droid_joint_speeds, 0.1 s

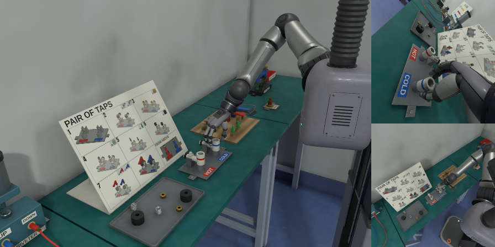R joints 146 60 2 133 -134 -13 47, 389 -166 69, 4 0 -100, 72 69 3, 42, tips 13 12 105, 20 67 105, 5 66 105, -8 34 55. Torso joints 767. Base. Camera 228 861 639, 23 -87 -43, -97 -25 -3

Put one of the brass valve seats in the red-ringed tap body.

[0.12, -0.17, -0.09, 0.01, 0.14, 0.10, 0.02, 0.48, 0.000, 0.000, 0.000, 0.000, 0.000, 0.000, 0.000, 0.000, 0.000, 0.000, 0.000, 0.000, 0.000, 0.000, 0.000, 0.00]
